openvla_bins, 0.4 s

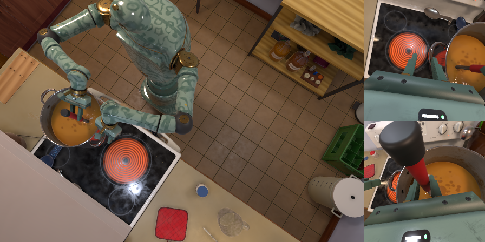R -500 -20 1042, -30 83 47, -93 -36 5, 25. L -357 80 1038, -36 57 74, -78 -61 9, 36. Base. Camera 1338, 1 -16 -99

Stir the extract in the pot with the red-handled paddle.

76 159 123 128 128 128 0 128 128 128 128 128 128 84 128 128 128
